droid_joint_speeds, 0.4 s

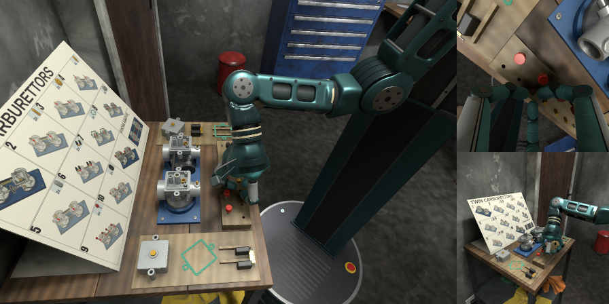R joints 41 8 85 39 -103 79, 370 -163 35, 0 0 -100, -41 -91 0, 17, tips 0 -17 136, 15 9 136, -14 8 136. Torso joints 836. Base. Camera 657 40 520, -52 -46 -72, -72 69 8

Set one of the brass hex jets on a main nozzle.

[0.00, 0.00, -0.10, -0.01, 0.08, -0.07, 0.88, 0.000, 0.000, 0.000, 0.000, 0.000, 0.000, 0.000, 0.000, 0.000, 0.000, 0.000, 0.000, 0.000]
